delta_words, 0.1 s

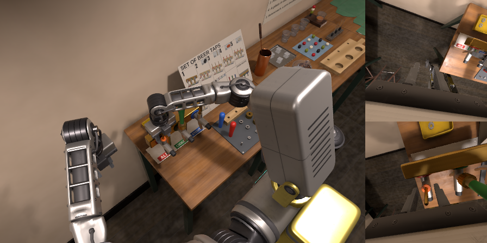R -101 864 521, 0 100 0, 76 0 65, 40. L -255 699 311, 0 100 0, 72 0 70, 34. Base. Camera 1052, -2 82 57, 100 3 0

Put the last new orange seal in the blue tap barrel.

R right 16 up 7 near 7 L right 0 B500500500
